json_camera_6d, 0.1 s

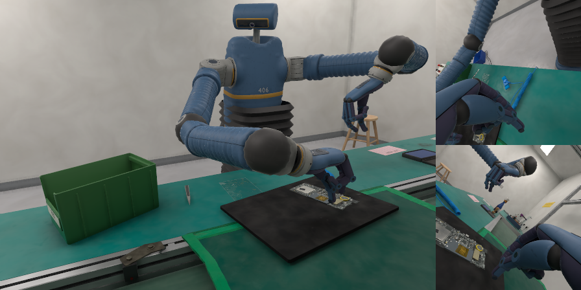R 268 109 623, 50 76 41, 78 -60 17, 3, tips 16 27 144, 15 57 142, 6 34 83, -9 32 70. L 451 -55 865, 18 95 24, 97 -13 -22, 0, tips 17 -30 144, 15 -56 142, 6 -32 79, -9 -32 71. Camera 358, -5 -96 -28
{"right": {"position": [0.268, 0.109, 0.623], "rotation": [-0.376, -0.239, 0.895, 0.779, -0.604, 0.166], "gripper": 0.003, "thumb": [0.016, 0.027, 0.144], "index": [0.015, 0.057, 0.142], "middle": [0.006, 0.034, 0.083], "ring": [-0.009, 0.032, 0.070]}, "left": {"position": [0.451, -0.055, 0.865], "rotation": [0.175, -0.276, 0.945, 0.967, -0.130, -0.217], "gripper": 0.000, "thumb": [0.017, -0.030, 0.144], "index": [0.015, -0.056, 0.142], "middle": [0.006, -0.032, 0.079], "ring": [-0.009, -0.032, 0.071]}}

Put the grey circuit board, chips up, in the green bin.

{"right": {"position": [0.268, 0.109, 0.623], "rotation": [-0.376, -0.239, 0.895, 0.779, -0.604, 0.166], "gripper": 0.010, "thumb": [0.015, 0.020, 0.145], "index": [0.015, 0.066, 0.144], "middle": [0.006, 0.035, 0.088], "ring": [-0.009, 0.031, 0.073]}, "left": {"position": [0.451, -0.055, 0.865], "rotation": [0.175, -0.276, 0.945, 0.967, -0.130, -0.217], "gripper": 0.002, "thumb": [0.015, -0.026, 0.144], "index": [0.015, -0.056, 0.142], "middle": [0.006, -0.034, 0.080], "ring": [-0.009, -0.031, 0.070]}}
